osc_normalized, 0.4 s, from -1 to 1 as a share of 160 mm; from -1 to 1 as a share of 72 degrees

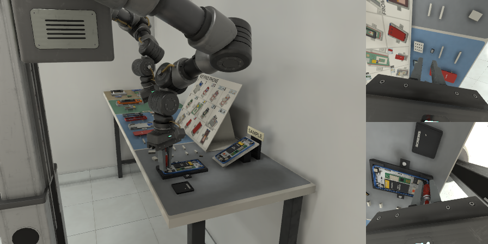R 277 12 42, 0 0 -100, -83 -56 0, 15. L 338 348 133, 35 5 -94, -94 1 -35, 22. Base. Camera 106 -773 430, 27 92 -29, 96 -28 0

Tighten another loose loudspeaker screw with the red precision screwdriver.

[0.002, 0.001, -0.001, -0.001, 0.002, 0.709, 0.99, 0.000, 0.000, 0.000, 0.000, 0.000, 0.000, 0.60, 0.000, 0.000, 0.000]
